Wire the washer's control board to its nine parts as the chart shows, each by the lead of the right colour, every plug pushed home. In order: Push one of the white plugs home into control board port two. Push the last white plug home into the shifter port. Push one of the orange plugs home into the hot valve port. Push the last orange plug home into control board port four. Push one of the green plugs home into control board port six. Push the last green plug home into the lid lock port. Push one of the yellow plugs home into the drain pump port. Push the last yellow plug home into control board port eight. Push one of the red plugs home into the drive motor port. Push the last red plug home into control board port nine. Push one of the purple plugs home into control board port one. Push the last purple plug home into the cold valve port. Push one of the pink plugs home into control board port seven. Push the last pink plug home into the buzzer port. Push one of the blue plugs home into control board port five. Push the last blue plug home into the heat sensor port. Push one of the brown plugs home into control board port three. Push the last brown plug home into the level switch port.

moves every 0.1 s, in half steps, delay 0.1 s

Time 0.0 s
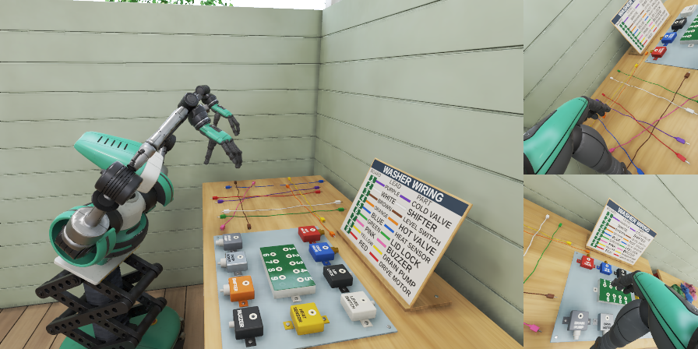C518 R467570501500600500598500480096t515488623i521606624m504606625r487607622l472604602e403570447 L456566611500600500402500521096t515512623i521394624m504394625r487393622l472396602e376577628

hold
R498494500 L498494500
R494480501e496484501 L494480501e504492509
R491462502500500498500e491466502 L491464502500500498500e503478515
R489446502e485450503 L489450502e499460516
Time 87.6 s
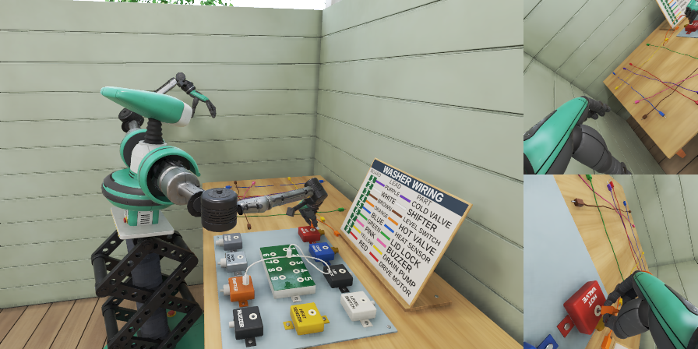C518 R547631506538590519456500590001t511536623i519557626m506545563r490543556l478542551e474582431 L420552663500600500400500499096t515512623i521394624m504394625r487393622l472396602e333551639

hold
hold
hold
hold
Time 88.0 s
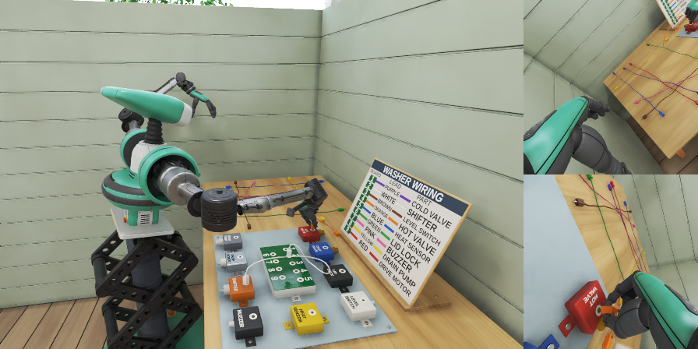C518 R547632506538591519456500590000t511536623i519557626m506545563r490543556l478542551e474582431 L420552663500600500400500499096t515512623i521394624m504394625r487393622l472396602e333551639

R502502500t506519493i501480491
R502496500t505516495i500482493
R502496500t505514496i500485494
R502496500t505513496i501486495
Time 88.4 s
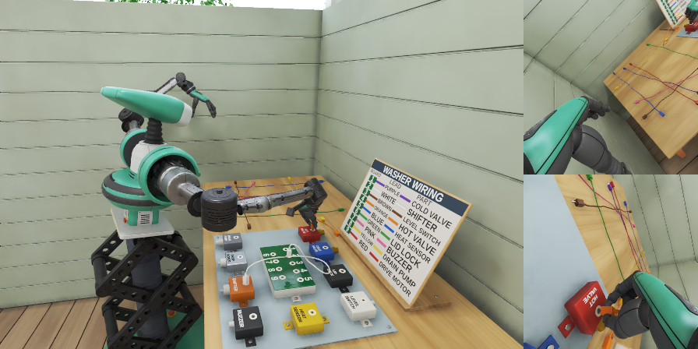C518 R547632506538591519456500590002t512535624i516557626m506545563r490543556l478542551e474582431 L420552663500600500400500499096t515512623i521394624m504394625r487393622l472396602e333551639

R502496502t504512497i502487496
hold
Rt503511497i501488496
hold
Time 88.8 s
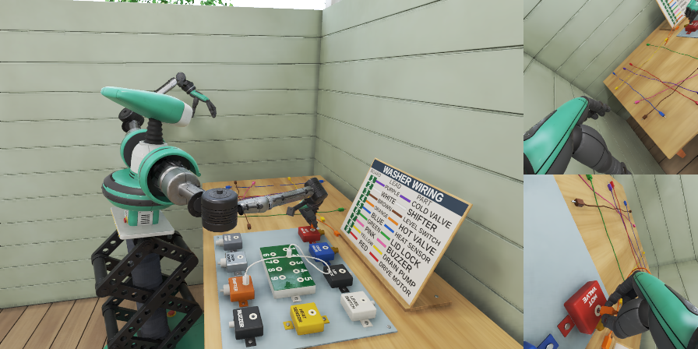C518 R547631506538591519456500590003t513534624i516557626m506545563r490543556l478542551e474582431 L420552663500600500400500499096t515512623i521394624m504394625r487393622l472396602e333551639

hold
R500498500t503516495i503484494m500500501
R498500500t503520493i503480492
hold
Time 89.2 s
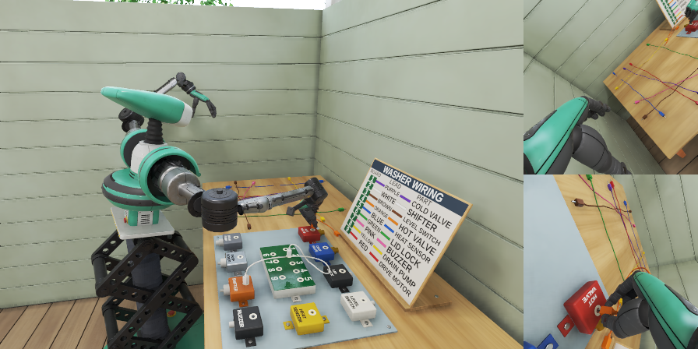C518 R547631506538591519456500590002t513534624i516557626m506545563r490543556l478542551e474582431 L420552663500600500400500499096t515512623i521394624m504394625r487393622l472396602e333551639

R500502500i504480492
Rt503515496i503485495m500500499
R502504500t503510498i502490497
R500506498t503510497i498489496
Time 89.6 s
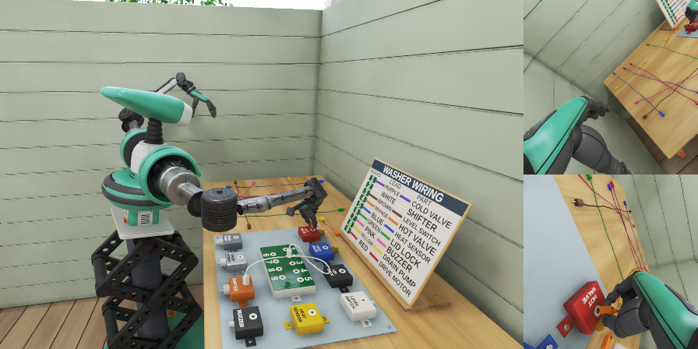C518 R547631506538590519456500590002t513534625i518557626m507545563r490543556l478542551e474582431 L420552663500600500400500499096t515512623i521394624m504394625r487393622l472396602e333551639

R499508496t503511497i500488496
Rt503514496i501486495
R502508498t504516495i502484494
Rt503517494i502482493
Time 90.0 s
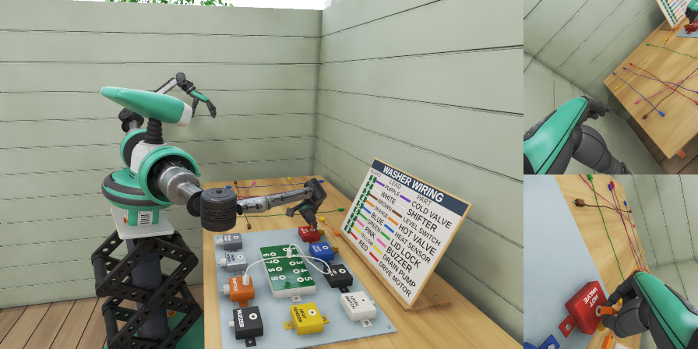C518 R547632506538590519456500590002t513534625i517557626m507545562r490543556l478542551e473582431 L420552663500600500400500499096t515512623i521394624m504394625r487393622l472396602e333551639

Rt504519493i503480492
Rt504521493i503479491
hold
hold
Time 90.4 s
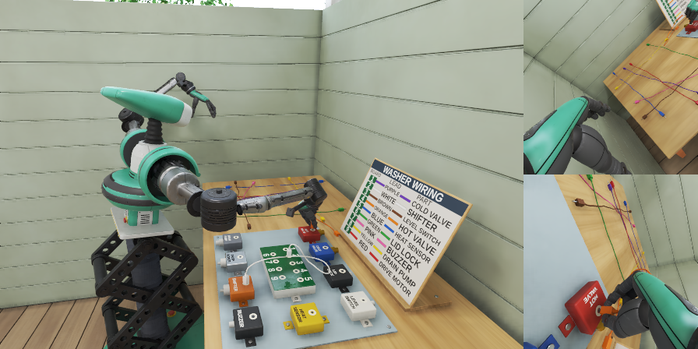C518 R547632506538590519456500590001t513535624i520557626m507545562r490543556l478542551e473582431 L420552663500600500400500499096t515512623i521394624m504394625r487393622l472396602e333551639

hold
hold
hold
hold
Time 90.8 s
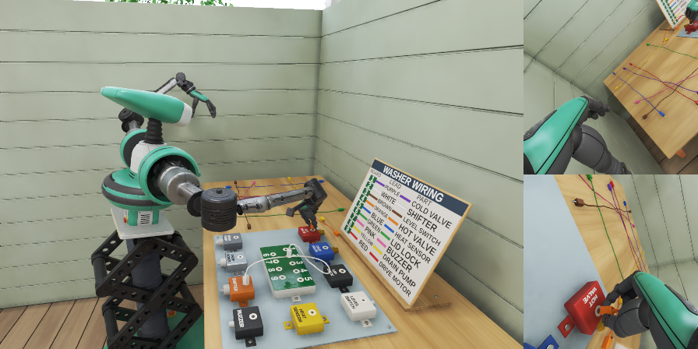C518 R547632506538590519456500590001t512535624i521557626m507545562r490543556l478542551e474582431 L420552663500600500400500499096t515512623i521394624m504394625r487393622l472396602e333551639

hold
hold
hold
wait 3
R504504499491500514500t504518494i498481492m500500501
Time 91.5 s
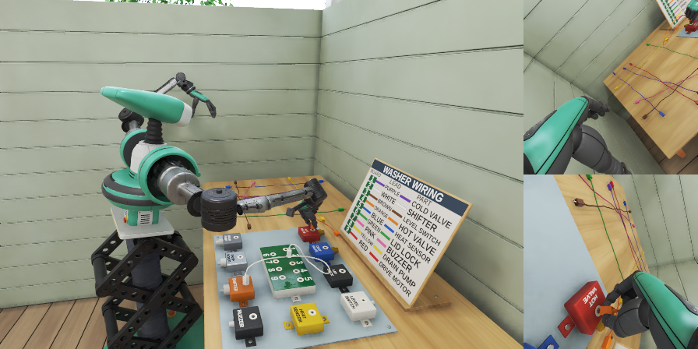C518 R547632506538590519456499590001t512535624i521557626m507545562r490543556l478542551e473582431 L420552663500600500400500499096t515512623i521394624m504394625r487393622l472396602e333551639

R506500501484500527500t504509497i498490495m500499505r500499502l501499503
R507498504483500535500t503498500i498502499m500499506r500498507l501497505e547522548
R507494504485500532500t503495500i499508500m500499506r500498509l500498504
R504476501490500520500t503495500i498508500l500499503
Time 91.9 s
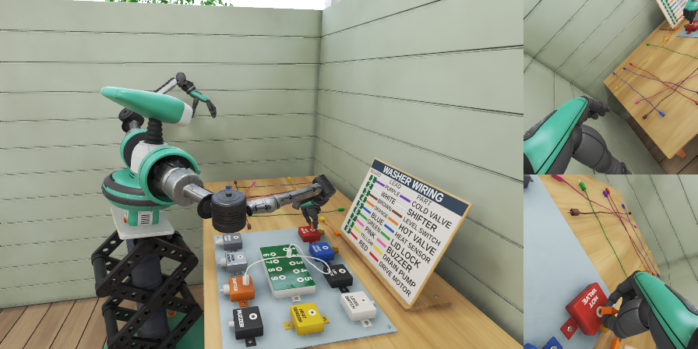C518 R548631506519598510455500589005t514532624i517560625m507544568r490540562l479539555e481586439 L421552663500600500400500499096t515512623i521394624m504394625r487393622l472396602e333552639

R498460498t502495500i498507500m500500502r500500505l500500502
R496466497t500498500i499502500m500500502
Rm500500502r500500501l500500502
Rt500501500i500499500m500500502
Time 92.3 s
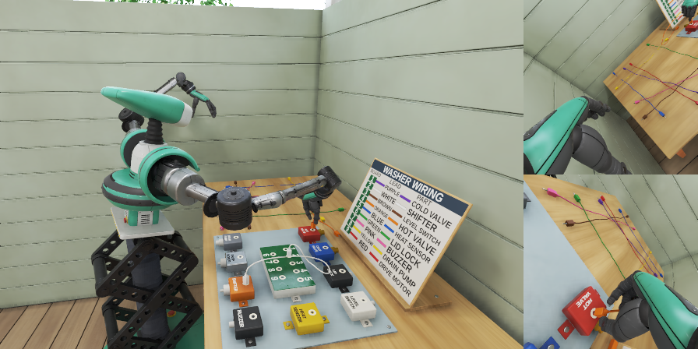C518 R547626506516598508455500590012t515528624i515566626m507544571r490540567l478539558e483586441 L420552663500600500400500499096t515512623i521394624m504394625r487393622l472396602e333551639

Rt500501500m500500502l500500502
Rm499500502
Rm499500502
hold
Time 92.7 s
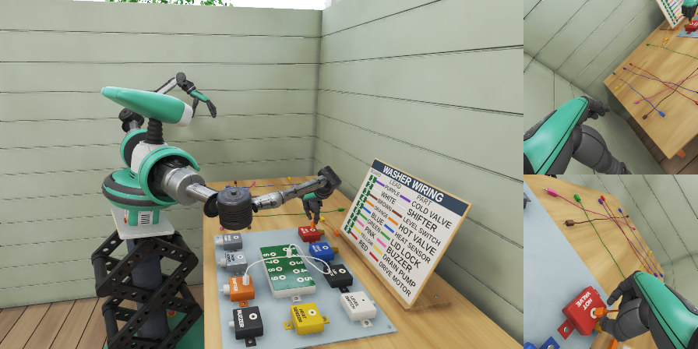C518 R548626506516598508455500590010t515529624i515565626m506543573r490540567l478539559e483586441 L420552663500600500400500499096t515512623i521394624m504394625r487393622l472396602e333551639

Rt500502500i500498500m500500501
R500498500502500500500t500505500i501494500
R500498500505500503500t500505500
R500498498507498504500t500505500i501494500
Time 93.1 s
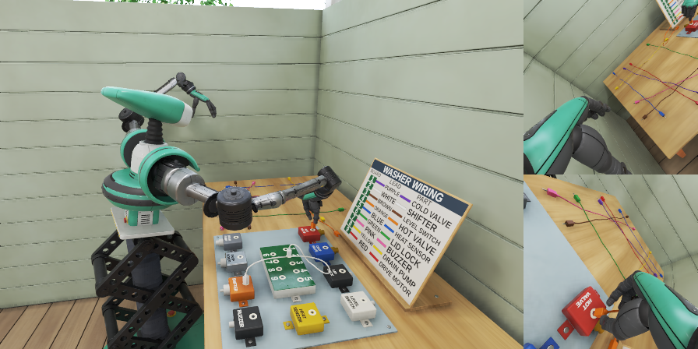C518 R547626506515598509455498589005t515533625i516561626m506543574r490540567l478539559e483586441 L420552663500600500400500499096t515512623i521394624m504394625r487393622l472396602e333551639

R500500498507498504500t500502499i500497499
R502500498507498504500t501510497i501489497m500500498r500500498l501500499
R502502498507500504500t500501500i500499500m500500501r500500499l501500500
R500506498t500506498i501494498m500500499r500500499l501500499
